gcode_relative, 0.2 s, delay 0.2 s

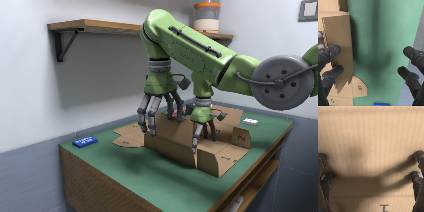R 537 -21 14, 1 0 -100, 0 100 0, 126, tips 19 -74 146, 18 74 146, -18 74 147, -18 -74 147. L 527 214 157, 1 -9 -100, 0 100 -9, 95, tips 19 57 147, 18 -54 147, -18 -54 147, -18 54 147. Base. Camera 135 671 366, 64 -72 -26, -75 -67 1

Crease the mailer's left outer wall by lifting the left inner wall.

T1 G91 G1 X0.0 Y0.0 Z0.0 A0.0 B0.0 C0.0 S117.3
T2 G91 G1 X-35.2 Y-20.5 Z-9.4 A1.2 B0.0 C0.0 S68.2
T2 M100 (thumb) 0.0 -5.1 0.0
T2 M100 (index) 0.0 7.2 -0.1
T2 M100 (middle) 0.0 6.5 -0.1
T2 M100 (ring) 0.0 -7.1 0.0
